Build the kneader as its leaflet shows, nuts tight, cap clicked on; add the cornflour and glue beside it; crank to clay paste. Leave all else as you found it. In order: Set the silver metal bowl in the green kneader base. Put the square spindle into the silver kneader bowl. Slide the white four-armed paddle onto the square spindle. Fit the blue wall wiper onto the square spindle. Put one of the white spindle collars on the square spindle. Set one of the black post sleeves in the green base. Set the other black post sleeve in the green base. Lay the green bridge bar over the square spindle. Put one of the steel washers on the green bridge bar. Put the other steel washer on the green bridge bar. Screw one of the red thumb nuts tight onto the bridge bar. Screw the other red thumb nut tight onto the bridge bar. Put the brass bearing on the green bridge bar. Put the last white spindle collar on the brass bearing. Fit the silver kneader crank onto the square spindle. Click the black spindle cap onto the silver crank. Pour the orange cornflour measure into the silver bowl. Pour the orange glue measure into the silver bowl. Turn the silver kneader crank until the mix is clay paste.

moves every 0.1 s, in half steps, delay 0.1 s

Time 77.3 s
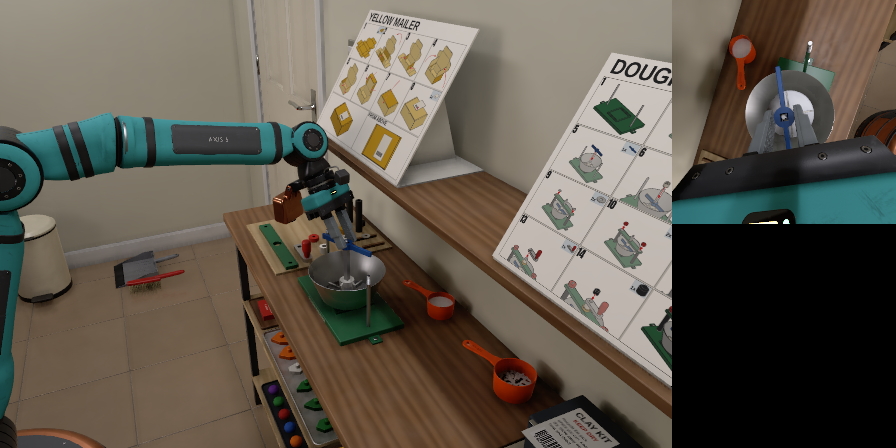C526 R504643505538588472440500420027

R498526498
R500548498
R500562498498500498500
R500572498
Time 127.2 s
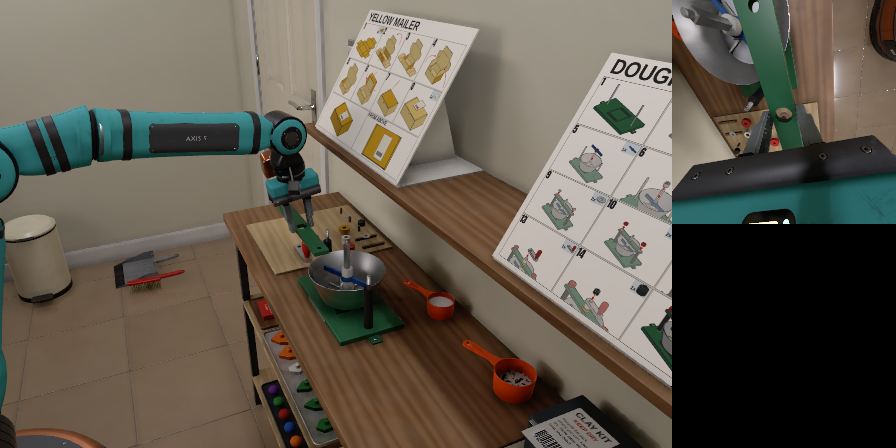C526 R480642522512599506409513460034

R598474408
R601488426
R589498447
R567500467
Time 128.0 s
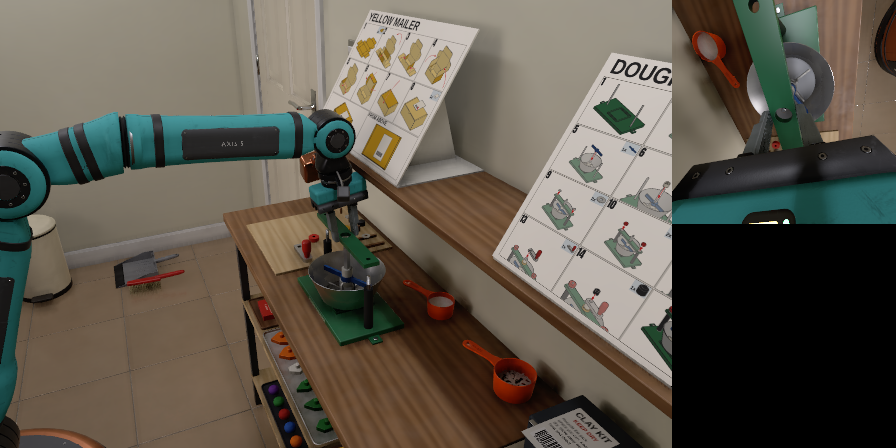C526 R503639505512599505409513460034

R500496500
hold
hold
hold
R498496498
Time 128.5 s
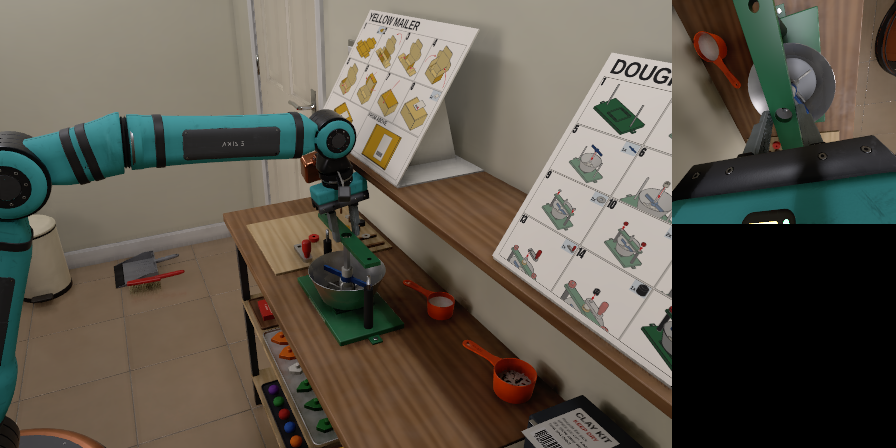C526 R503639505512599505409513460034

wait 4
R498496500
hold
hold
R498500500
R498504498
R498508498
R498510498
R498510500
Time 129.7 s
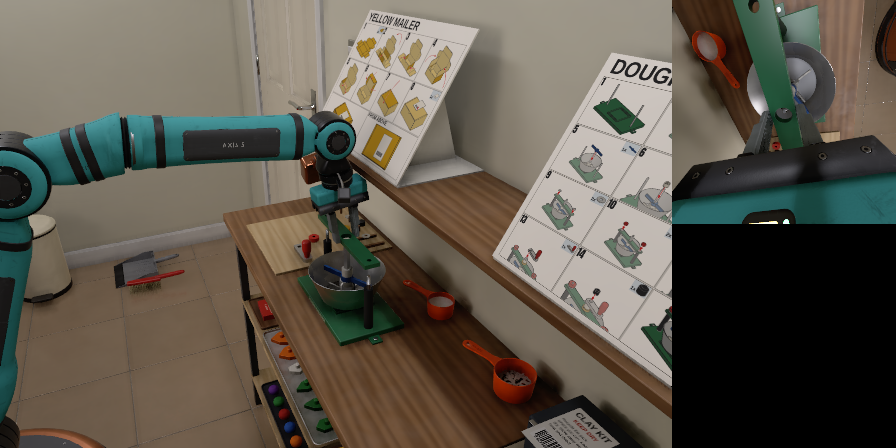C526 R503640505512599505409513460034

R498510500
R498510500
R498512498
R498512498
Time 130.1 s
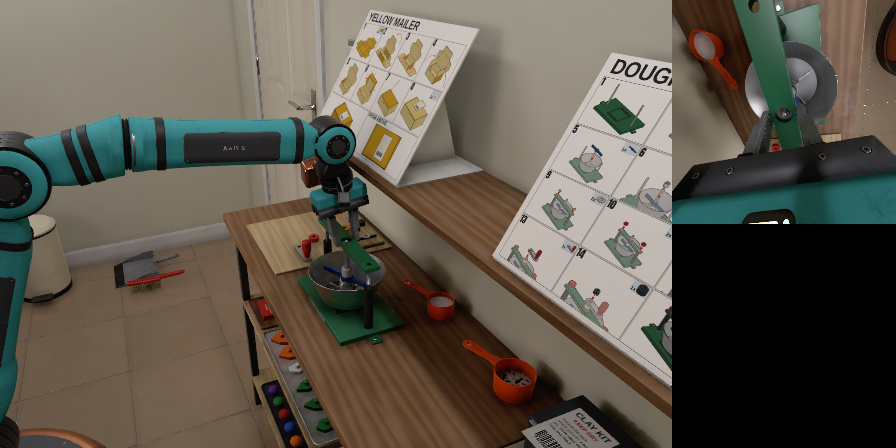C526 R503642505512599505409513460034

R498512498
R498510498
R498510498
R498510498
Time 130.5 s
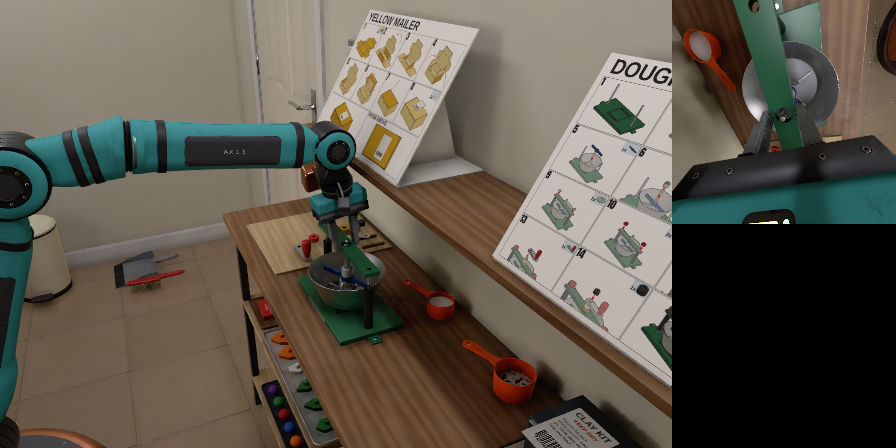C526 R503645505512599505409513460034

R498510498
R498510500
R498510500
R498512500
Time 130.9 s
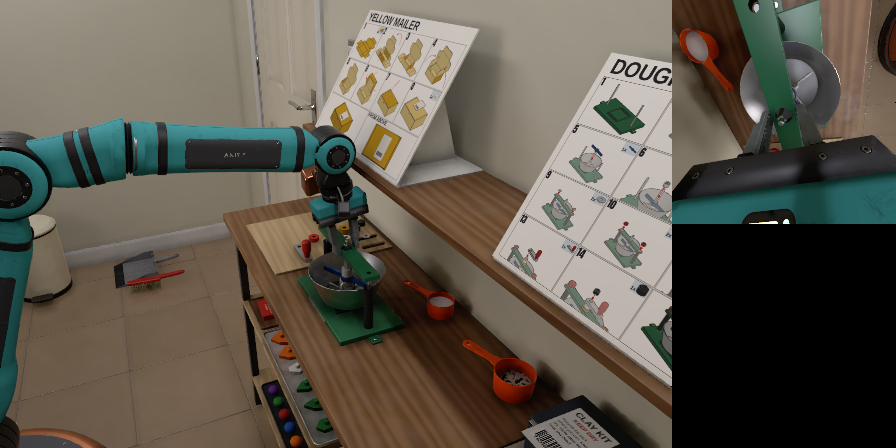C526 R503647505512599505409513460034

R498512498
R498512498
R498510498
R498510498
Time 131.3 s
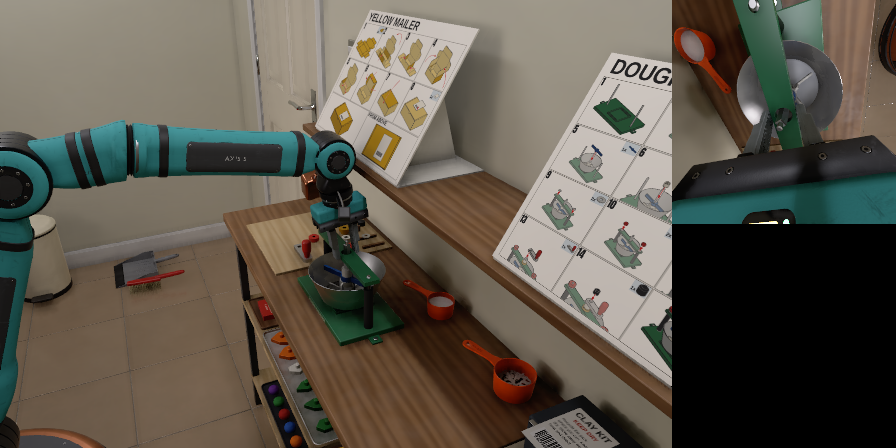C526 R503650505512599505409513460034

R498510498
R498510498
R498510498
R498508500
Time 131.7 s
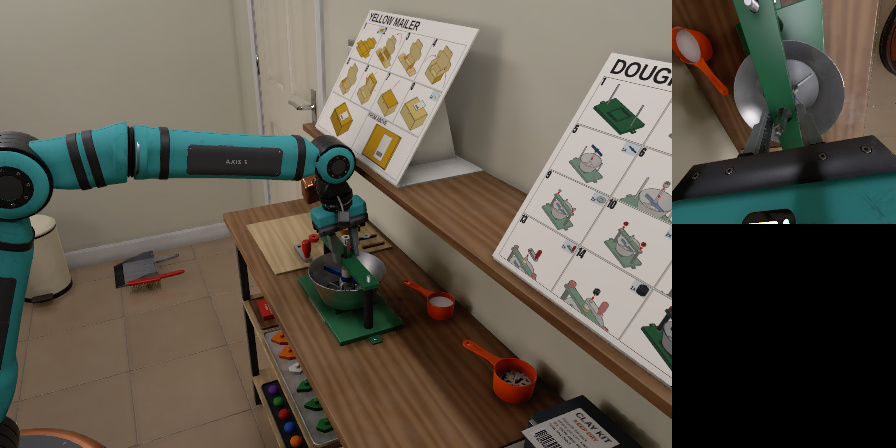C526 R503652505512599505409513460034

hold
hold
hold
hold
R500498498500500500516
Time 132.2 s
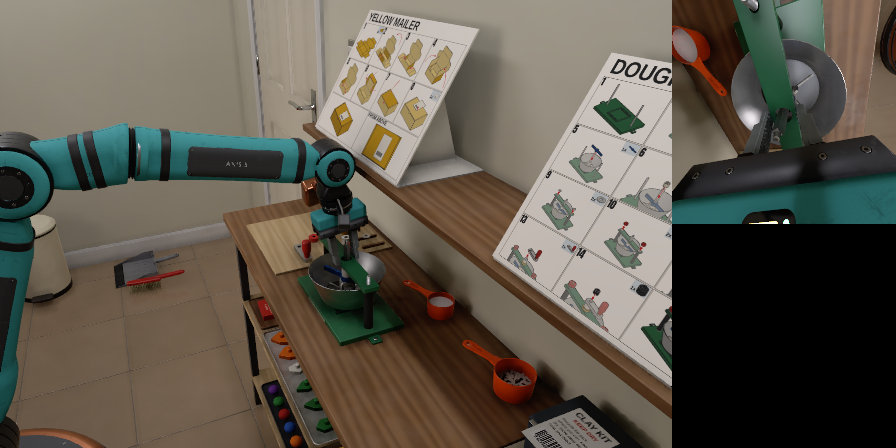C526 R503653505512599505409513460034

hold
hold
hold
hold
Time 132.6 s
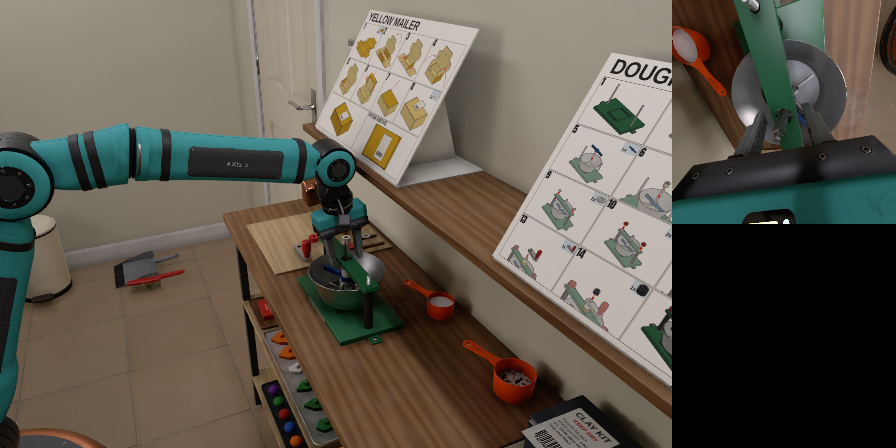C526 R503654505512599505409513460050

hold
R496482498
R494468499500500500488
R493458509500496498500
R492462517498494498500
R492474523496492496500
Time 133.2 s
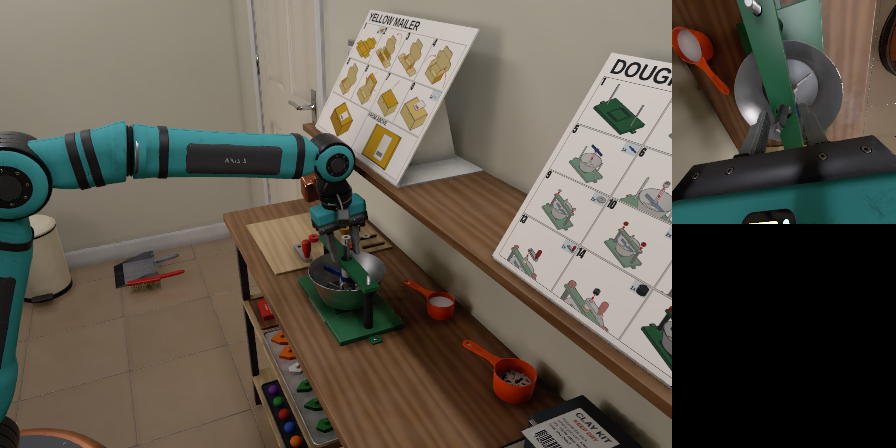C526 R503649506513599505410514460038

R492484525496492496500
R485490536500488496500
R477490551502482496500
R460490568507474493500
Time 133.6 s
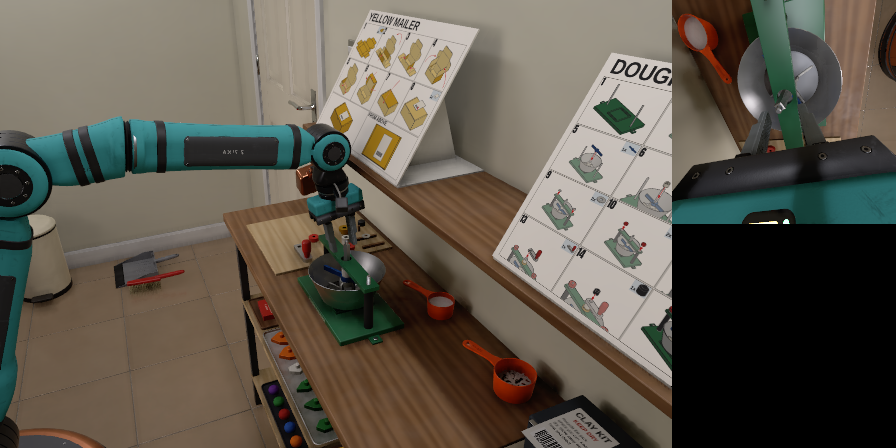C526 R501647511514599505412515454038

R448490585509466491500
R438494603511460487500
R437500617509454485500
R446516626504452483500
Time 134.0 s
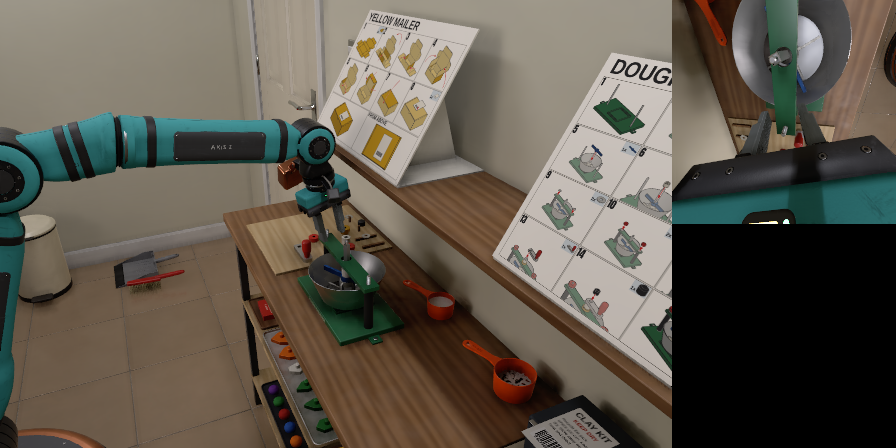C526 R493646525518598512424522439038

R460534628500452482500
R476552629496452480500
R488562626492452479500
R508570618486448475500
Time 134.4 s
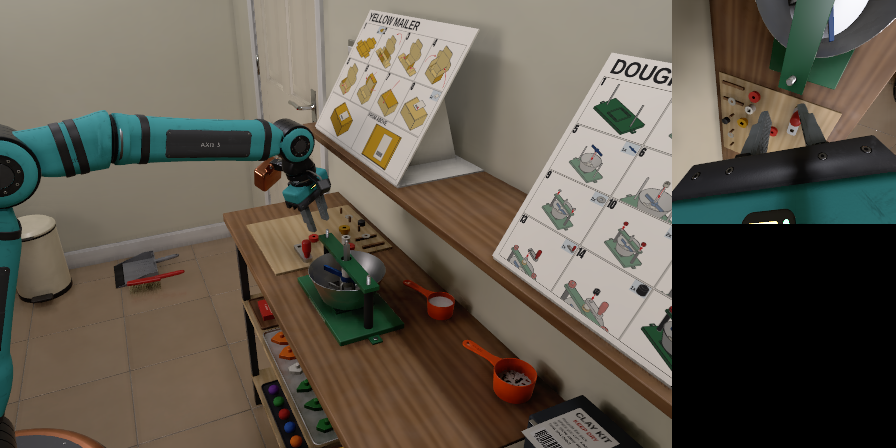C526 R486652546524596517446528421038

R524576606479444474500
R547578592475444472500
R560574579473446472500
R564554560476454476500
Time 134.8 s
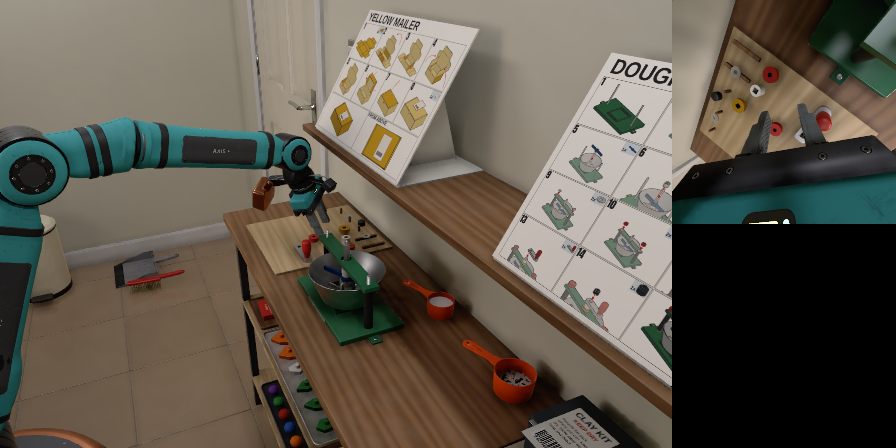C526 R491665564533593515477523406038

R561534544480464482500
R547512528487476489500
R534502517493486493500
R532498515493488495500
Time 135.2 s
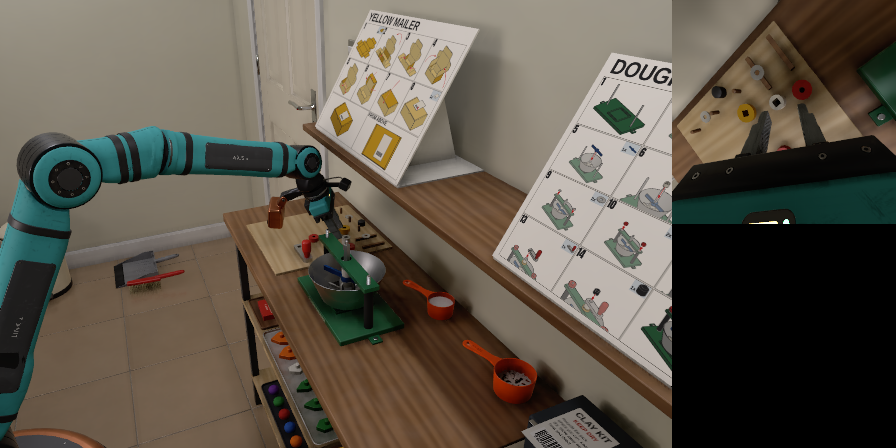C526 R500671572539591512499514401038

R540500518491484493500
R557506527485476493500
R567512530483468494500
R561514528483470496500
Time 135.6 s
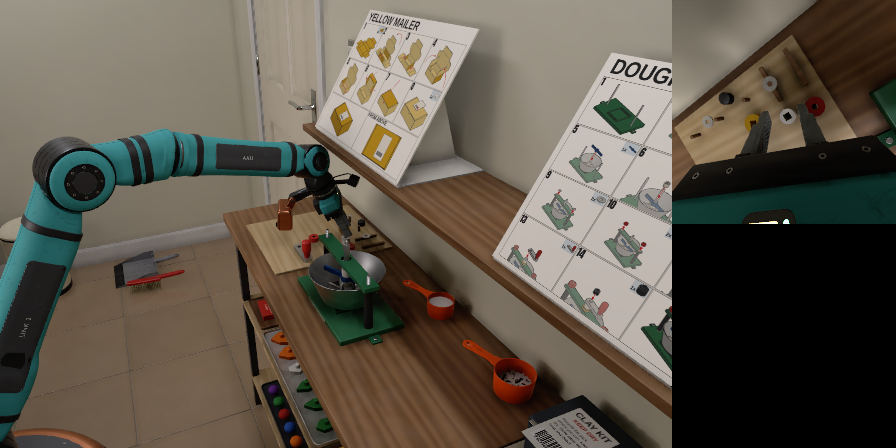C526 R507672576541590511509508401038

R546512520488474497500
R525506512
R512500503
R504498500498498500500
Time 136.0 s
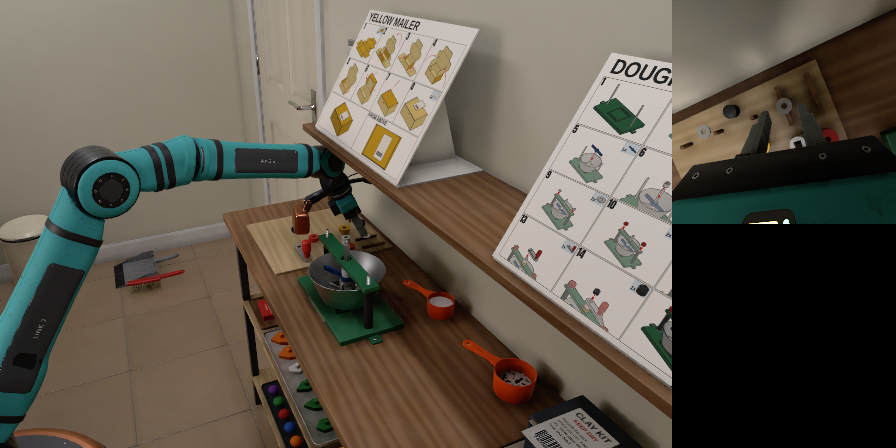C526 R515674580541591510523501403038

R500496498
hold
hold
hold
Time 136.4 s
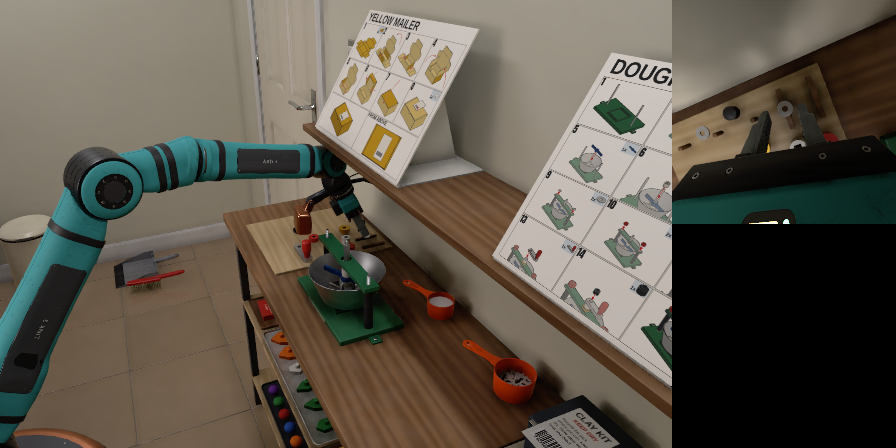C526 R515674580541591510524500403038

R506504499
R514510501
R520514502502502500500
R520514502
R512508501
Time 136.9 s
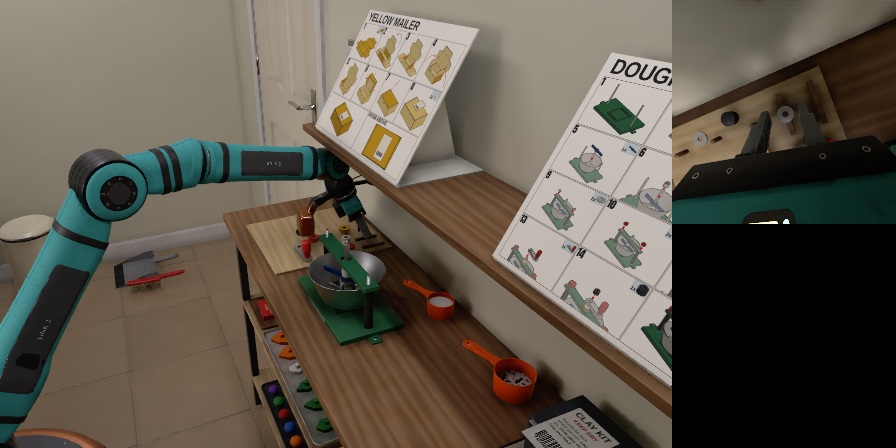C526 R518677580541591510523500403038

hold
R500498498
R498496498500500498480
hold
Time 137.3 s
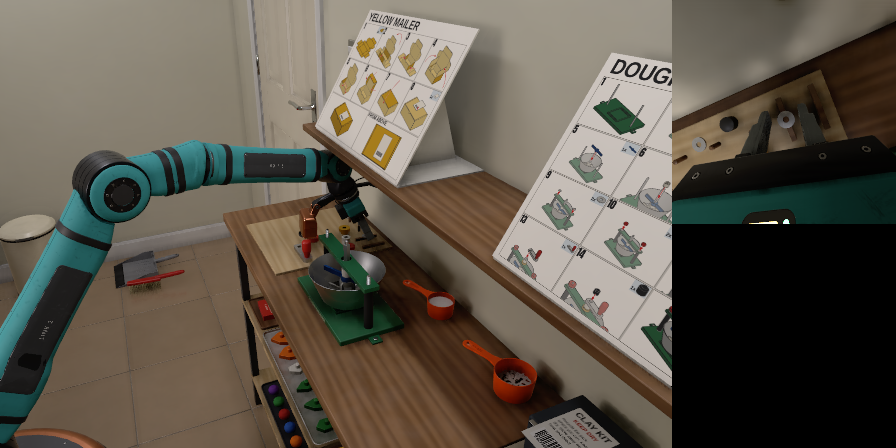C526 R519677580541591510523500403033

hold
R500496498
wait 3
R498484496
R493472493500500502500
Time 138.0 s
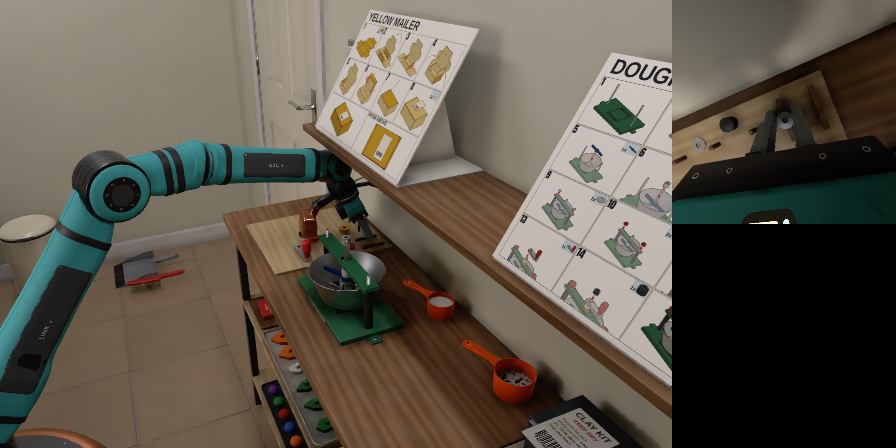C526 R519677580542590510523500403022

R480468478500504502500
R464472457500508502500
R441476433500516500500
R423478413500522500500
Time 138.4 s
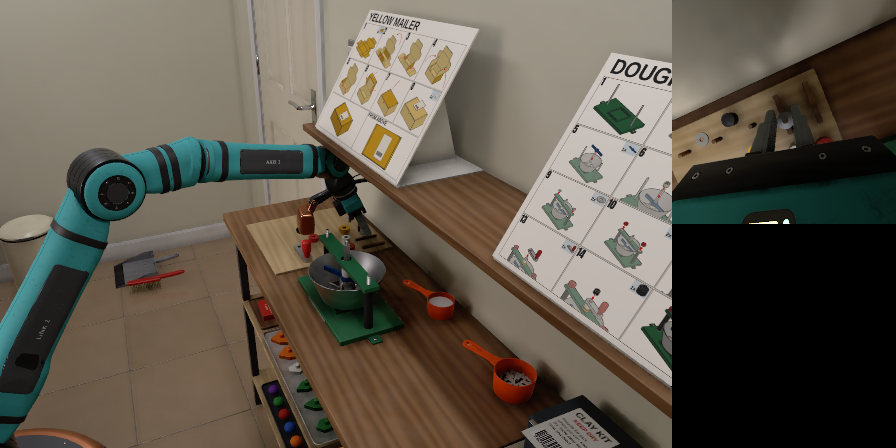C526 R515673576541591509520500402022

R408476401500526500500
R403476393498528500500
R401476391498528502500
R401476389498528502500
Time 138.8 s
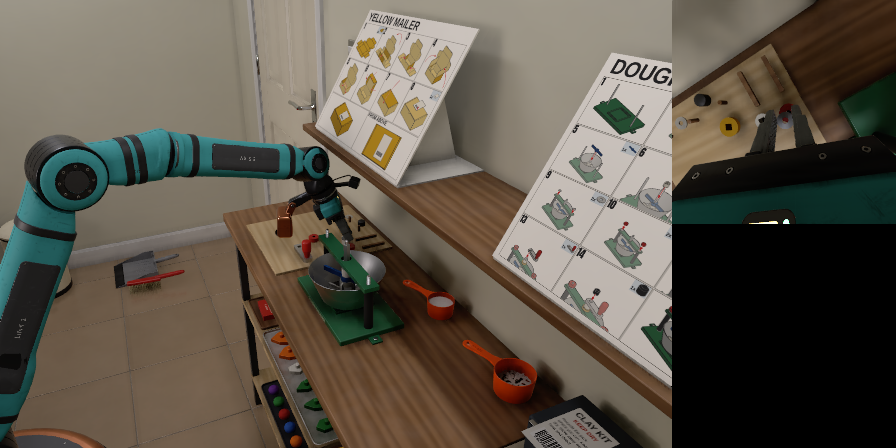C526 R501670560543590503506500400022

R401476389500528502500
R401476389500530500500
R405474389500530500500
R410472386498530500500
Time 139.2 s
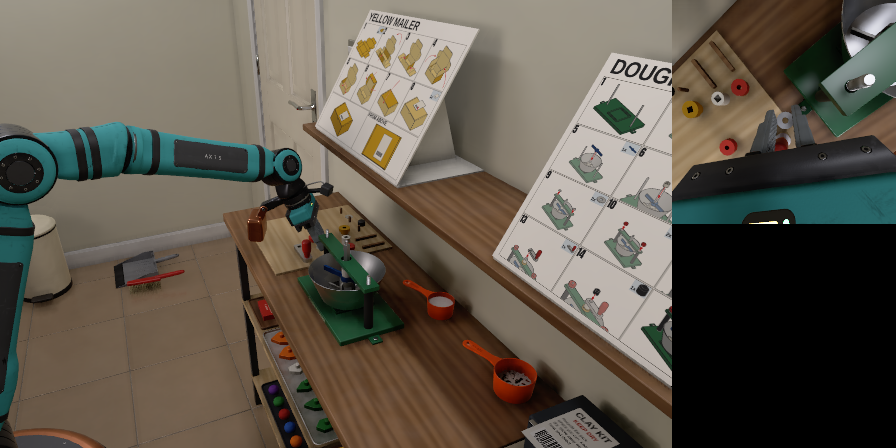C526 R485666542542590496490501401022

R428466378498532502500
R451460370498536502500
R491452368500538502500
R528446373500538500500
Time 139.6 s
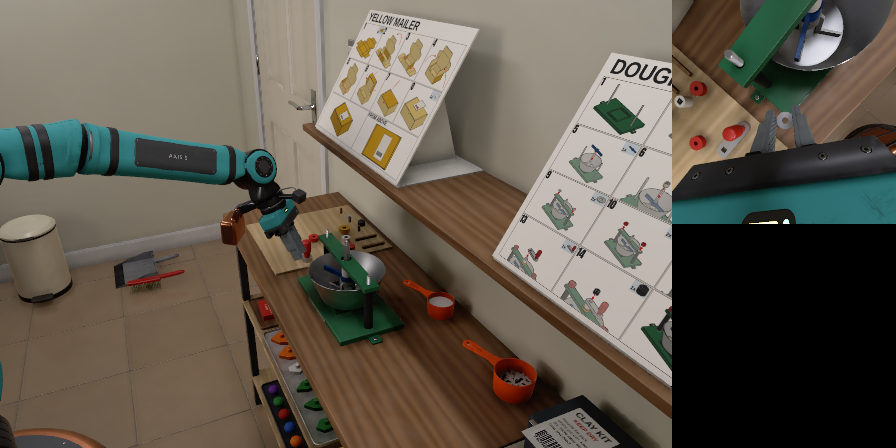C526 R474661522541591488472500404022

R561444384500536500500
R584444393498532500500
R597446402498530500500
R603450405498528498500
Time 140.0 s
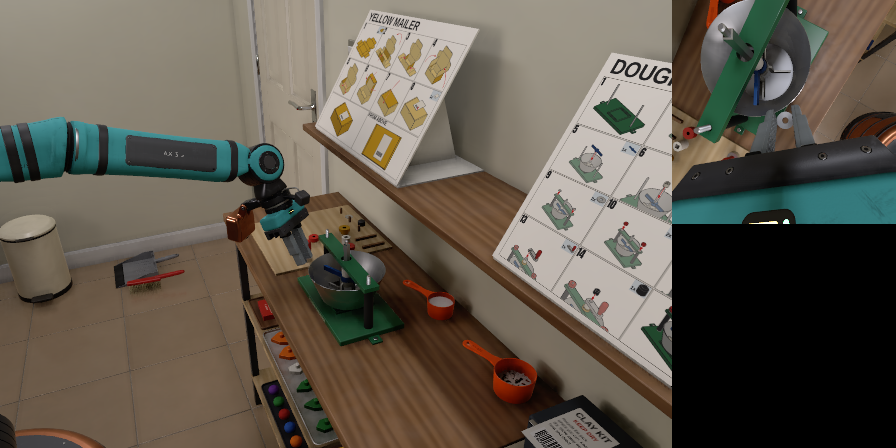C526 R484653504537591481453500412022

R605458407498526498500
R607466407500524498500
R606476411500520498500
R598484418500518498500
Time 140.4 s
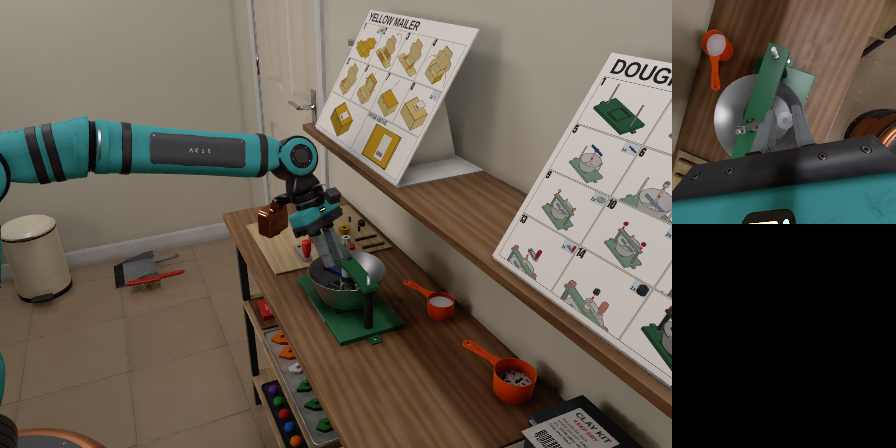C526 R502646489534591475441500419022

R580490436498512498500
R560494452498508498500
R533496473
hold
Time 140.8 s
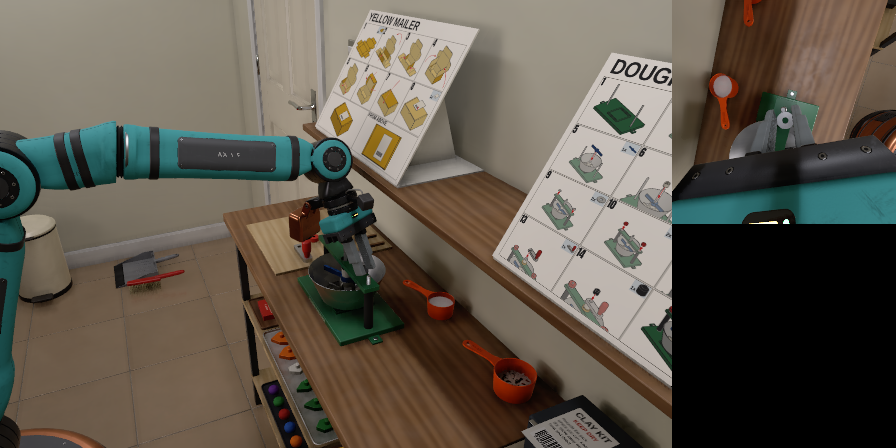C526 R515645479532591473435500424022

hold
hold
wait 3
R498500500
R498504500500502500500
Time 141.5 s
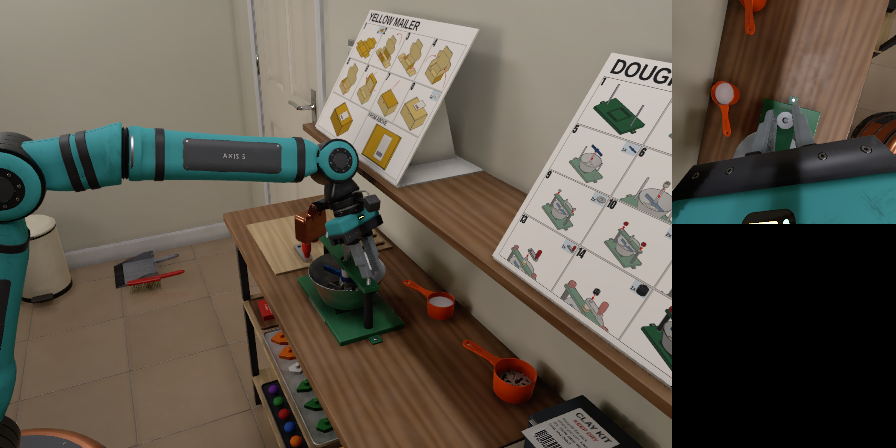C526 R516645478532590472435500424022

R498508500
R498510500498502500500
R498510500
R498512500
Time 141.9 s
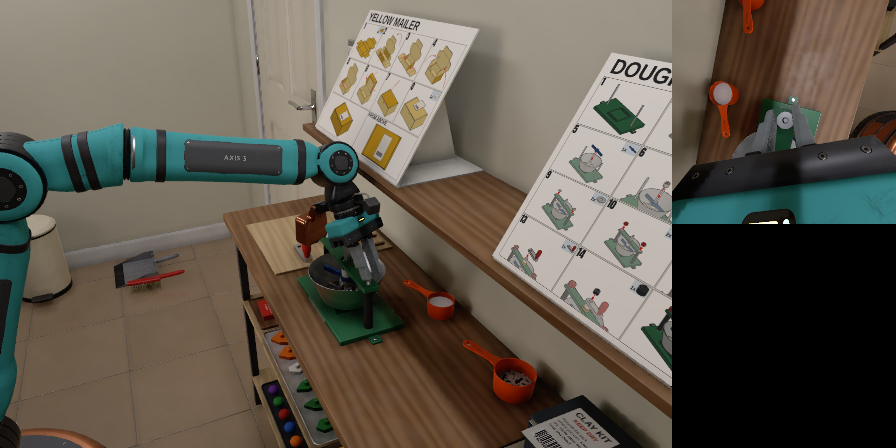C526 R516647478532590471434499425022

R498512500
R498512498
R498510498
R498510498
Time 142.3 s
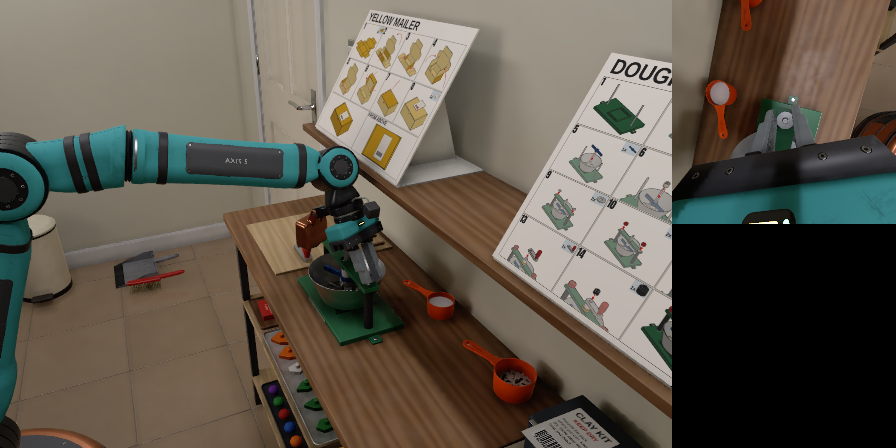C526 R516649478532590471434499425022

R498508500
R498506500
hold
hold
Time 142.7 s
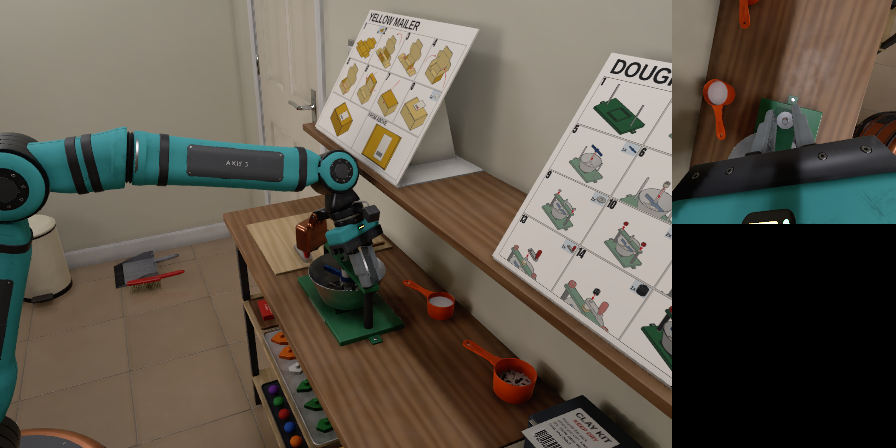C526 R516651478532590471434499425022

hold
R498496498500500500514
hold
hold
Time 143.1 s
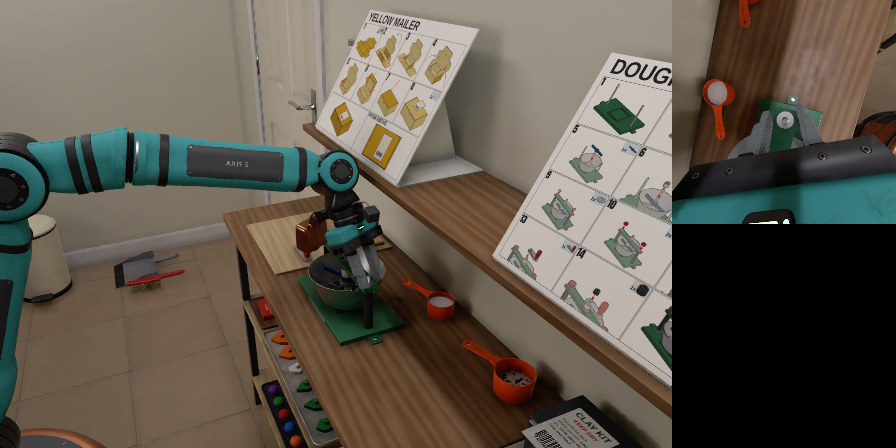C526 R516651478532590471434499425036

hold
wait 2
R492482505
R485466512
R470446523
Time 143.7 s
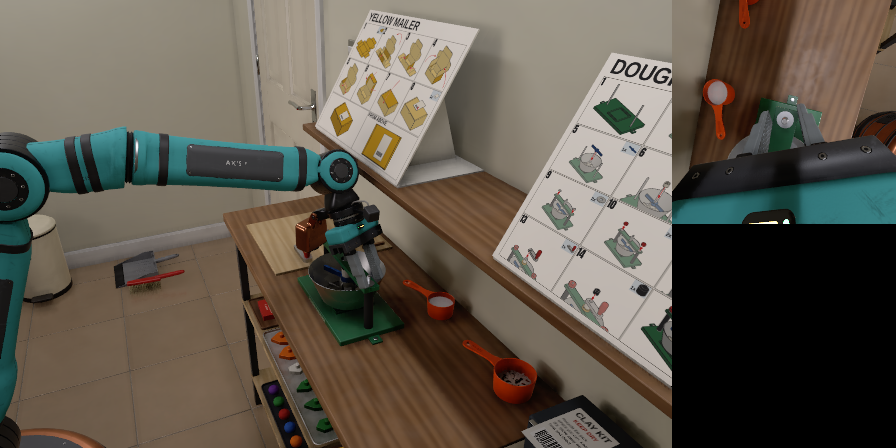C526 R515649479532590471434499425036

R453438535498500500503
R429450551494502501500
R408470567490502501500
R396490585486502499500
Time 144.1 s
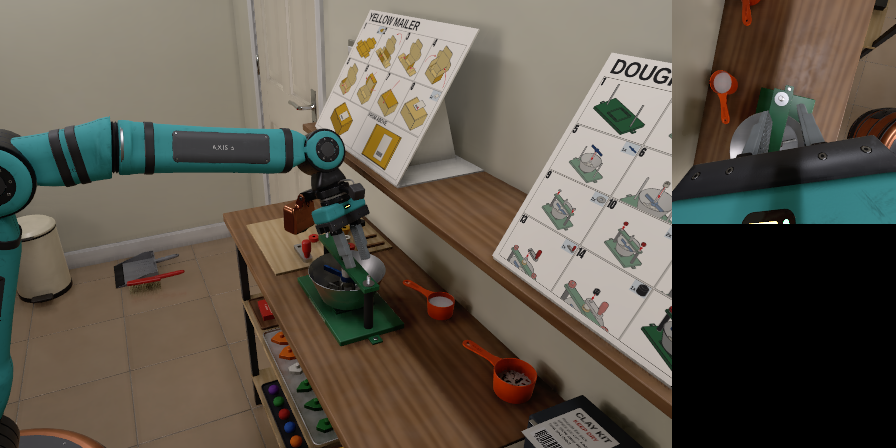C526 R505641486532589469434497425036

R397504597486500499503
R410508611488500497503
R428516622488498497500
R443520632489498495500
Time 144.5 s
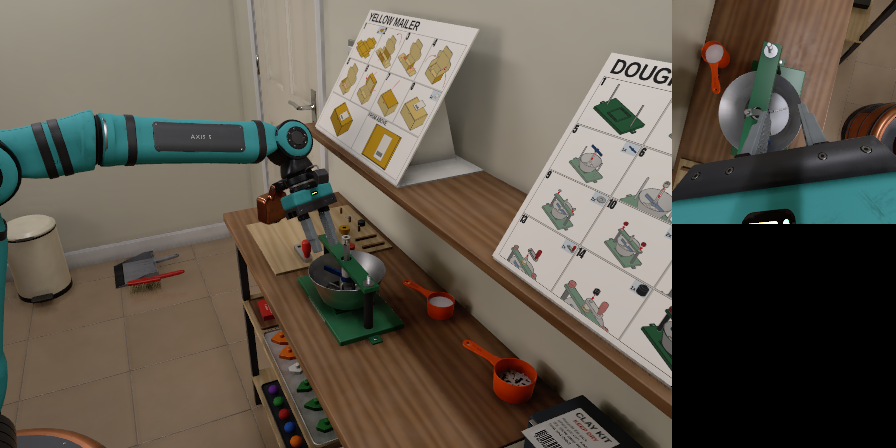C526 R490642503533586462434492425039

R451524637489496493500
R457524639491496493500
R461524638491496493500
R473526639493496495500
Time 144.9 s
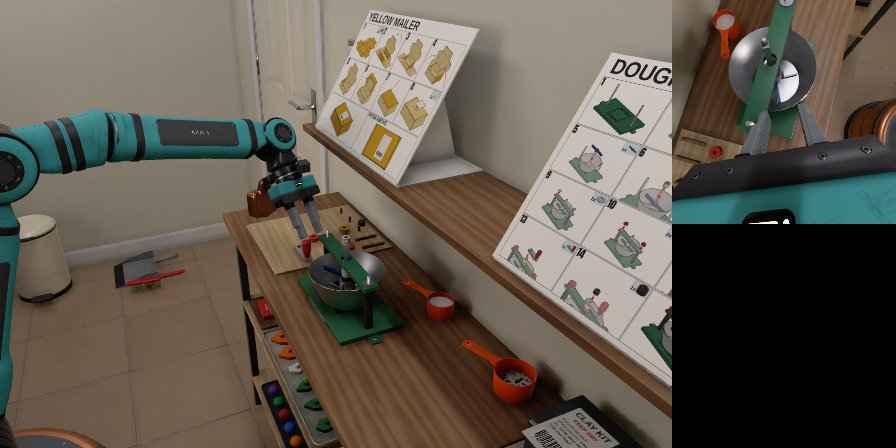C526 R482646526538582457435490425039

R484528642495496494500
R498532643500496496500
R512534642502496496500
R526536640504496498500
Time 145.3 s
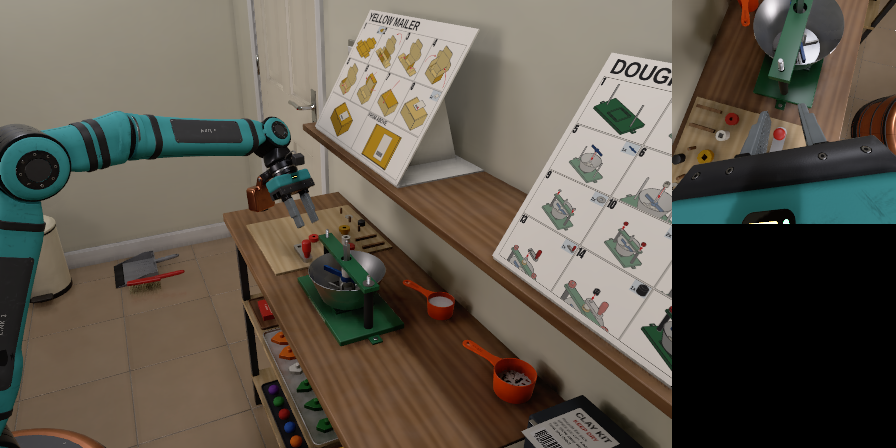C526 R480652550540580456436491424039

R540536637506496499500
R547538636508496501500
R553538633510496501500
R553540633510496501500
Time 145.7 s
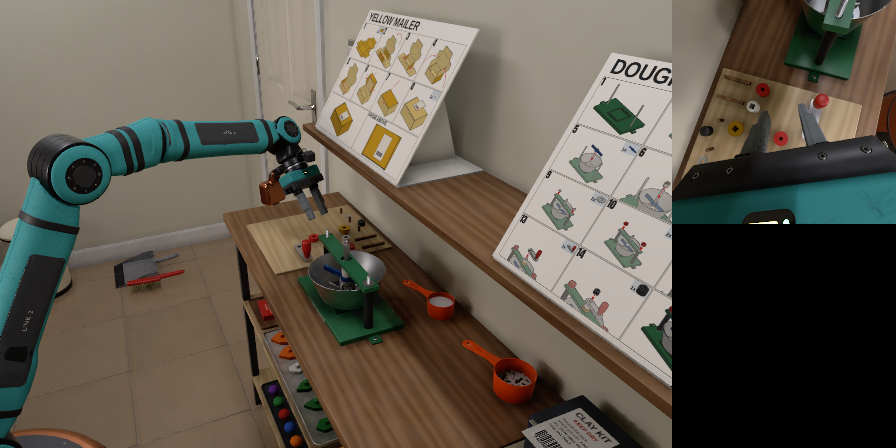C526 R487658573541582460438493422039

R555538633510496499500
R555538633510496499500
R555538633510496499500
R553538627508496499500
